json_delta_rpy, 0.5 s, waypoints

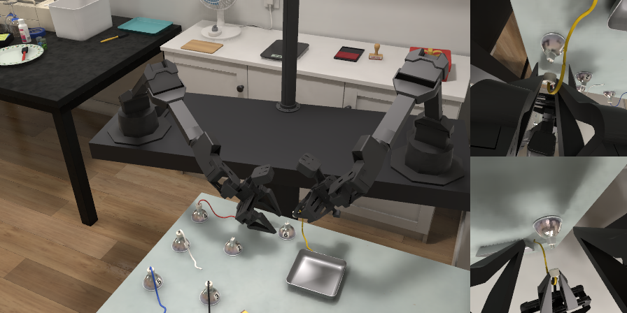R 419 85 40, -1 76 -65, -100 -1 0, 66. L 428 142 93, -20 -67 -71, 95 -30 2, 16. Camera 1384 277 914, -79 -24 -56, -27 96 -3

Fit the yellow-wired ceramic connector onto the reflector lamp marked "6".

{"right": {"position": {"x": -1.2, "y": 24.6, "z": -24.9}, "rotation": {"roll": 0.8, "pitch": -0.3, "yaw": 0.2}}, "left": {"position": {"x": -4.7, "y": -11.0, "z": -12.0}, "rotation": {"roll": -0.6, "pitch": 0.7, "yaw": -0.4}, "grip": 0.09}}
